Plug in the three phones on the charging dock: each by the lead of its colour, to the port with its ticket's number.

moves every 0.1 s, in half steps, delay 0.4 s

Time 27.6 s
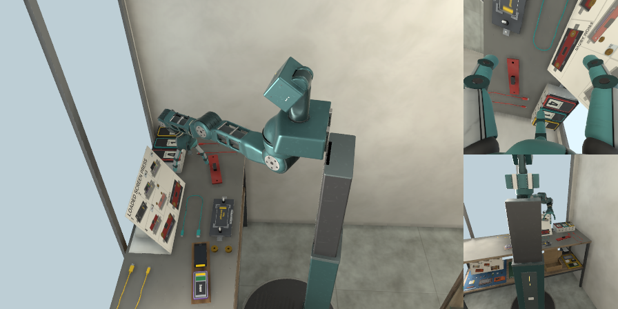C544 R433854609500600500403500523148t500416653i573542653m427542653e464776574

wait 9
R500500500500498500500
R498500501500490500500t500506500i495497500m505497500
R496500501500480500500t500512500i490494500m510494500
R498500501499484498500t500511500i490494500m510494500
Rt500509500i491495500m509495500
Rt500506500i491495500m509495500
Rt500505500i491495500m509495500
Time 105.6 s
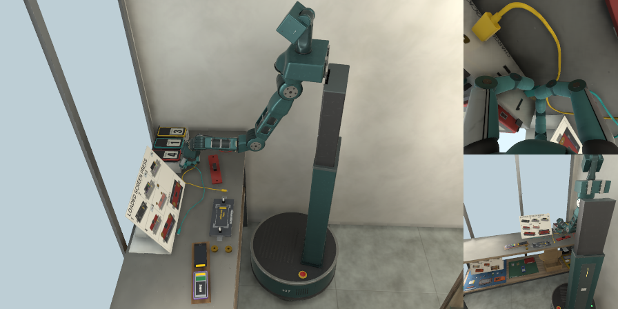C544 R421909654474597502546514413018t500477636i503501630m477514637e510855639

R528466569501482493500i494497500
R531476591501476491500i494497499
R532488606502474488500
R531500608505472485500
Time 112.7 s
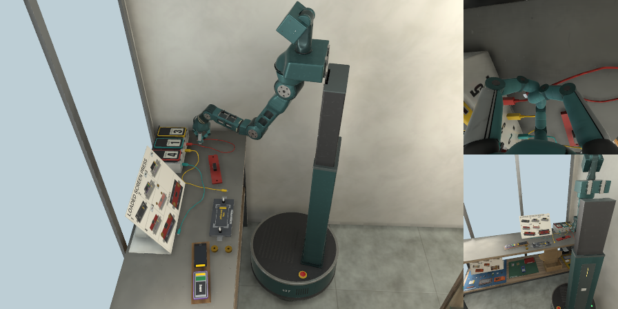C544 R438908700495600498578503438009t500489636i488493626m488507635e513854659

R479468433503514501500
R477468423503518501500
R475472417502522499500
R474480415503524497500
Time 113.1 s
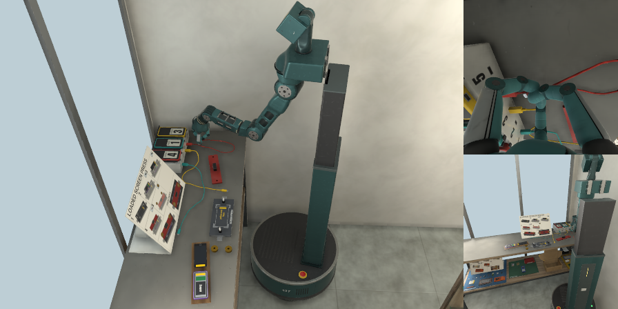C544 R437905695494600499576504435009t500489636i488493626m488507635e513854656

R473488414504524494500
R474494420506524493500
R476496430508522493500
R484500444507518491500
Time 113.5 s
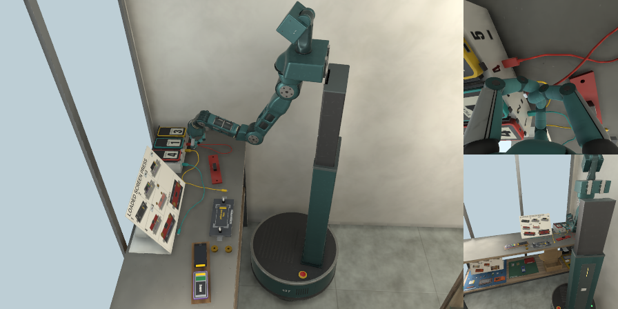C544 R432898679494600502567506426009t500489636i488493626m488507635e510854649

R489502463505512491500
R494502479
R499500492501502497500
hold
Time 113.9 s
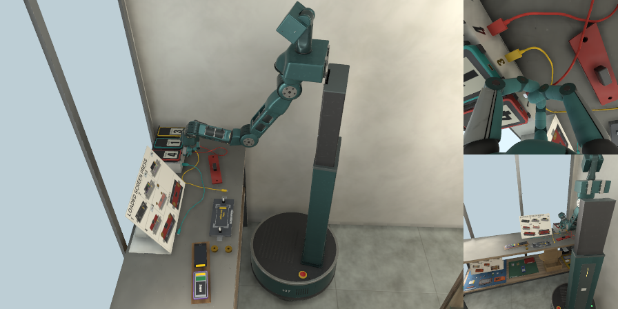C544 R426897663499600508553507415009t500489636i488493626m488507635e502850641

R500500500
hold
hold
hold
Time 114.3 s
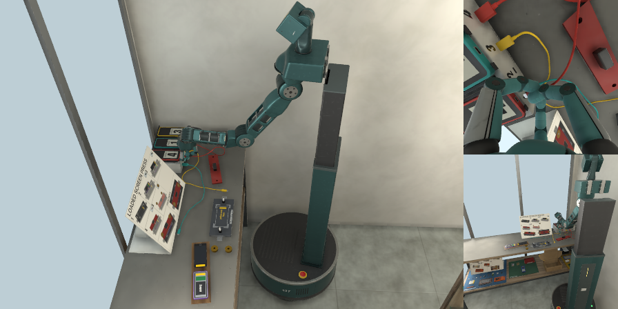C544 R425897657504599511548508413009t500489636i488493626m488507635e497847638

hold
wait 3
R494500500t500512491i497498498m516491487
R487498501t500513490i497498497m517490486
R481498501
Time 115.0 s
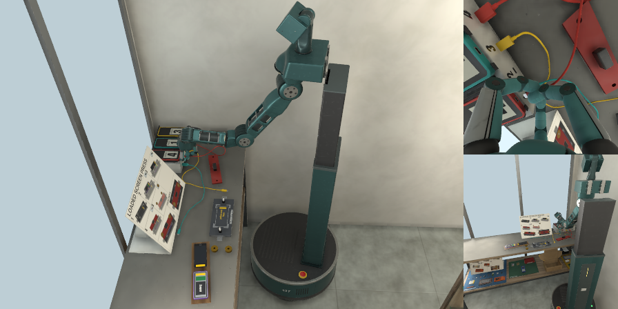C544 R425897657504599511548507413009t500489636i488493626m488507635e497847638

R481500501
R486500502
R487500501
R487498501
R486498502
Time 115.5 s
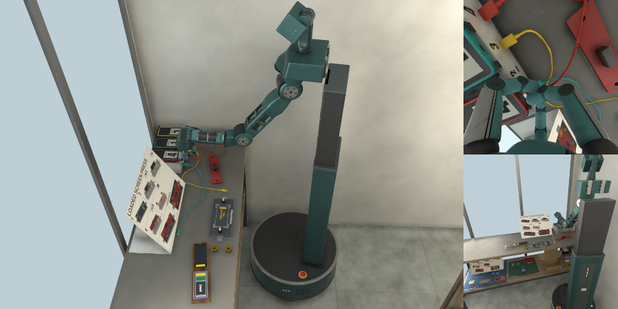C544 R423897657504599511548507413011t500489636i486492624m488507635e495845638

R483500500
R479500502
R477500501
R475500502
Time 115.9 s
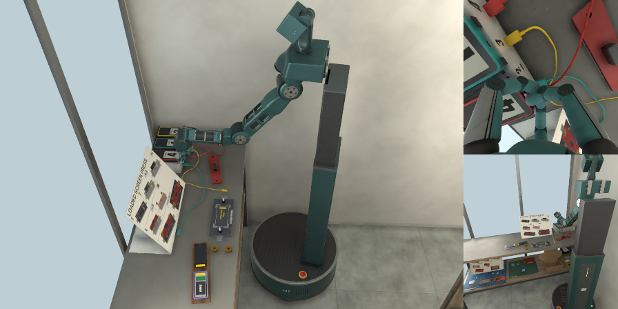C544 R420897657504599511548507413011t500489636i486492623m488507635e492843638

hold
R475500502
hold
hold
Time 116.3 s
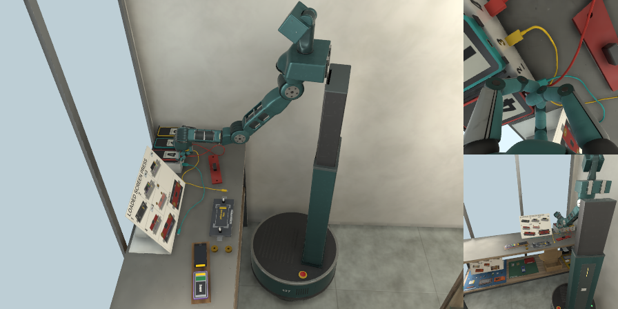C544 R420897657505599511549507413011t500489636i486492623m488507635e491842638

R481502501497502508500
R486502502495500513500
R487502501495500513500
R486500502496500510500
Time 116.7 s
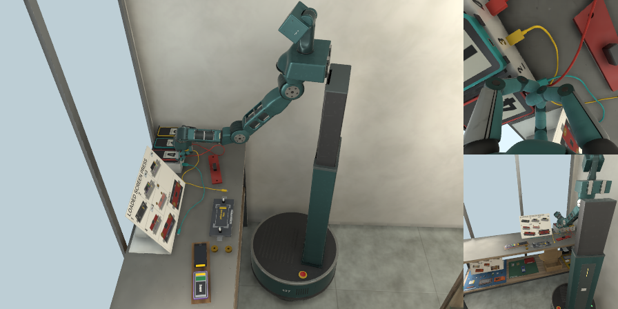C544 R420897657504599510549507413011t500489636i486492623m488507635e490841638

R483498500
R478496500
hold
hold
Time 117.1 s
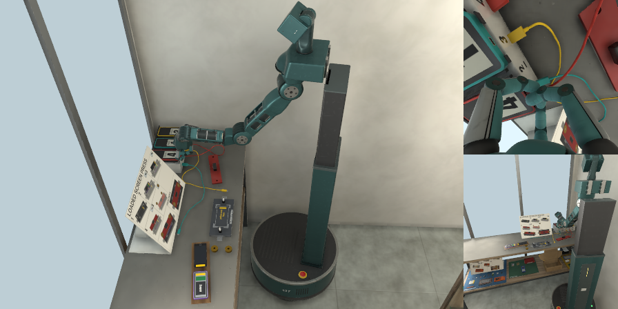C544 R419897658498600507550507413011t500489636i485492623m488507635e494845639

R483498500t500510493i500500501m513493490
R485498500t500503498i500500501m505497497
R491498499t500499500i501500500m500500501
R497498499500500500500t500499500i501501500m499501500
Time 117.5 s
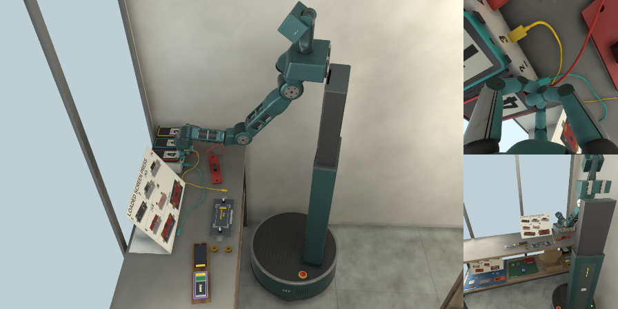C544 R419897658496600506549507413011t500489636i485492623m488507635e495845640

R500500500t500498499i502501500m499501499
R502500499t500498499i503502501m498501499
R504500498t500494500i509505504m495503500
R504498498t500490501i521512509m492505500
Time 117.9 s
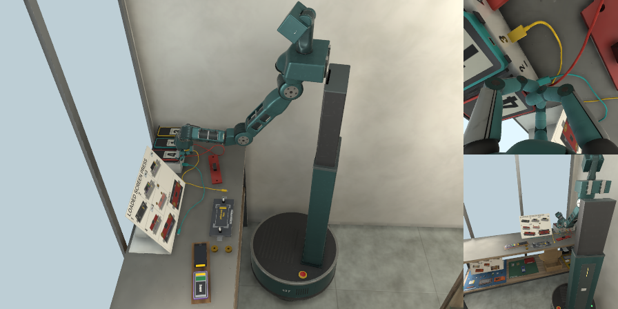C544 R419897658495600506549507413013t500488636i486492623m487507636e495846640

R506490500t500493501i523513510m494504501
R511482500t500498500i521512509m498501501
R514474498494506507500t500502500m502499501
R519470492487514516500i508504503m504498500
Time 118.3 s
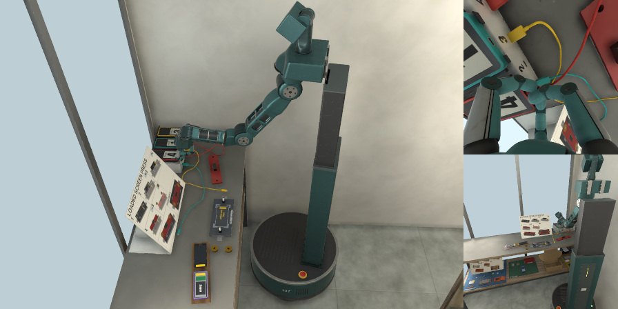C544 R419897657496600506549507413014t500483636i491495625m484509636e496846640

R525470488473526530500
R529476482463540541500
R531480476452550546500
R533484474445554544500
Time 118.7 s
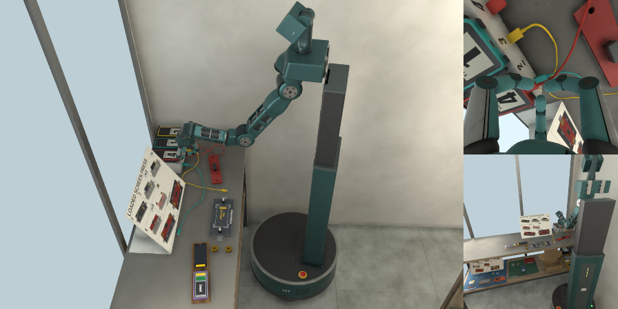C544 R421892657492600503546507412023t500479637i514508635m480511637e498848640

R534488471440558538500
R535492469437562530500
R534496467436562522500
R535498464433562516500
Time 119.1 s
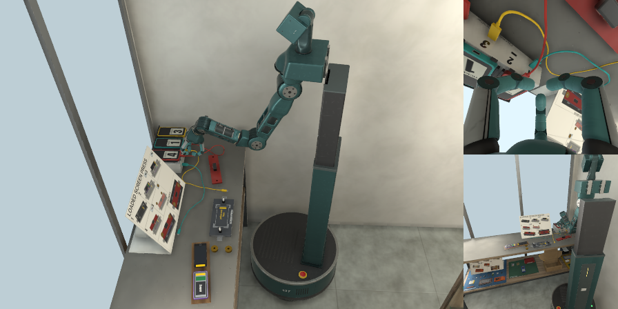C544 R427887652460590482517488402023t500480637i516509636m483510636e512856642

R535500464433564510500
R535502464432564504500
R534506462432566497500
R536510462433566490500
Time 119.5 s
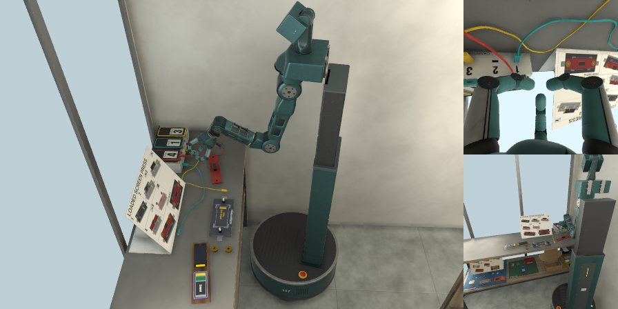C544 R434885645432567470482445419023t500480637i516509636m483510636e529861642

R536512462435564483500
R536516462436564476500
R535520460440566468500
R535522460444564462500
